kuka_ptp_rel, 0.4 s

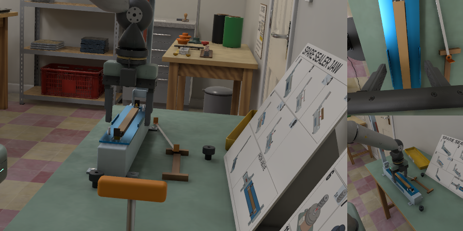R joints 5 10 12 114 -3 56 -82, 457 40 73, -1 -1 -100, 100 0 -1, 74. Torso joints 369. Base. Camera 624 -1091 360, -6 97 -23, 99 8 7

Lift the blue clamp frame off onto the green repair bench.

PTP_REL {A1 -0.07, A2 -0.05, A3 0.03, A4 -0.03, A5 -0.05, A6 0.12, A7 0.10}
GRIP(47.5)
